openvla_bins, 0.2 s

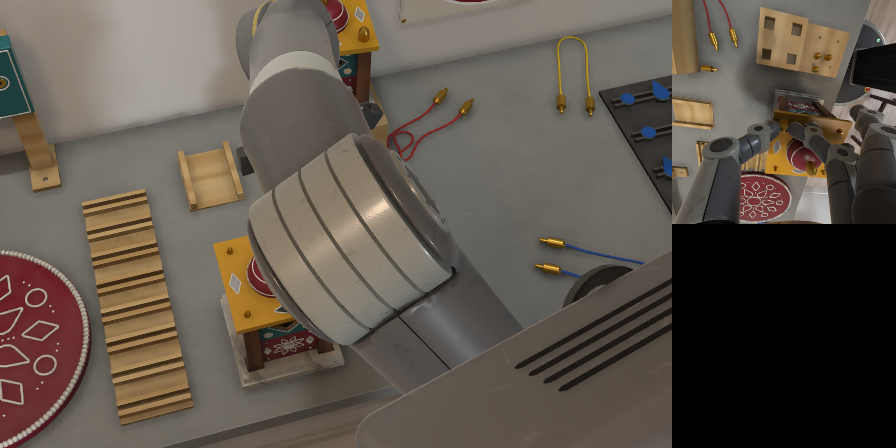R -41 -3 1143, 2 61 79, 40 72 -57, 10, tips 0 -17 175, 30 95 176, 0 16 178, -30 95 176. Base. Camera 1931, 1 -57 -82

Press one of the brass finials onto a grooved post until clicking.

128 128 128 128 128 128 26 128 127 128 128 128 128 128 130 128 128 128 128 128 128 128
